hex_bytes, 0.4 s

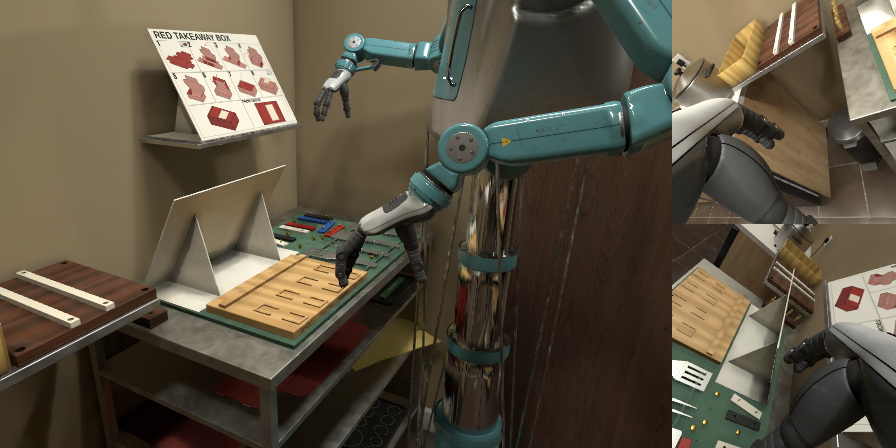R -3 170 1515, -1 100 0, -70 -1 -72, 96, tips 15 -12 123, 21 106 124, 4 106 125. L 72 315 678, 0 100 0, 100 0 1, 96, tips 15 12 123, 21 -106 124, 4 -106 125. Base. Camera 1432, 0 32 95, 100 0 0

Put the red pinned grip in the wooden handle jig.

8017FF8347FA8017E00008008008008008008008008008007FF7FF834800800800000800800800800800800800800800800800800
